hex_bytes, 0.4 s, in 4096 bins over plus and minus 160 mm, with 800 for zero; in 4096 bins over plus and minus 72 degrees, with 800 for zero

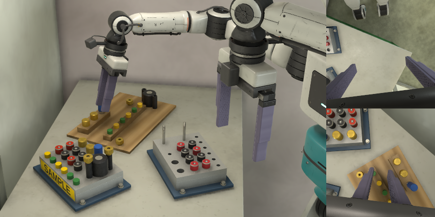R -176 776 1465, -22 97 -12, -43 2 90, 35. L 155 550 909, 0 100 0, 40 0 -91, 128. Base. Camera 894, 0 47 88, 100 -1 0

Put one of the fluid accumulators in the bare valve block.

92EA389FA7C47F98D2B95800800800800800800000800800800
